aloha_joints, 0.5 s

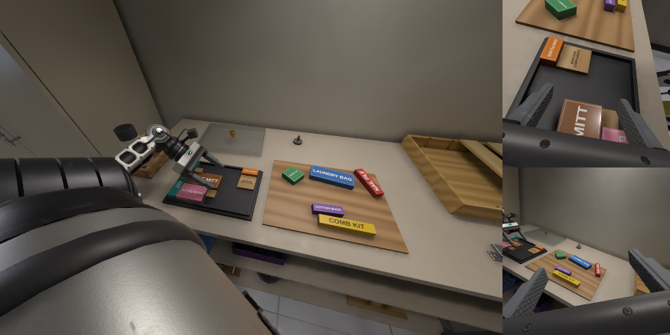R joints -4 27 62 137 -60 90 -51, 283 -287 330, 60 80 -7, 74 -52 43, 110. L joints -31 45 40 101 -76 85 -78, 309 405 62, 39 -69 -62, -87 -49 0, 86. Torso joints 376. Base. Head 42 44. Camera 101 55 473, 54 48 -69, 67 -74 0
[-0.544, 0.794, 0.696, 1.760, -1.319, 1.481, -1.359, 0.79, -0.072, 0.473, 1.089, 2.383, -1.055, 1.571, -0.892, 1.00, 0.376, 0.000, 0.000, 0.000, 0.732, 0.767]

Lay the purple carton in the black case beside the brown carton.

[-0.529, 0.837, 0.695, 1.784, -1.296, 1.508, -1.325, 0.93, -0.072, 0.473, 1.088, 2.382, -1.056, 1.571, -0.892, 1.00, 0.376, 0.000, 0.000, 0.000, 0.730, 0.767]
